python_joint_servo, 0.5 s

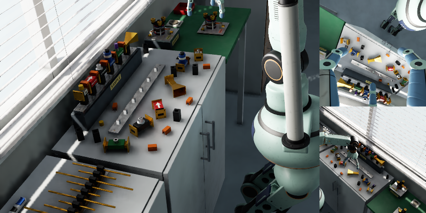R joints 34 -9 103 4 79 -125, 296 -183 334, 0 0 -100, 0 100 0, 129, tips 0 -73 147, 63 36 147, -63 36 147. Torso joints 272. Base. Camera -125 1326 1002, 33 -74 -58, -93 -35 -9
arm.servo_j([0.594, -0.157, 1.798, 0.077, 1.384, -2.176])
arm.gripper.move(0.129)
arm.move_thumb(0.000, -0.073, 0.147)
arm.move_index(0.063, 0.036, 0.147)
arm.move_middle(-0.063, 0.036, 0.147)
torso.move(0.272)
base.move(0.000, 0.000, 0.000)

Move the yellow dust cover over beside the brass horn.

arm.servo_j([0.301, -0.099, 1.713, 0.042, 1.383, -1.941])
arm.gripper.move(0.096)
arm.move_thumb(0.000, -0.060, 0.147)
arm.move_index(0.045, 0.026, 0.147)
arm.move_middle(-0.045, 0.026, 0.147)
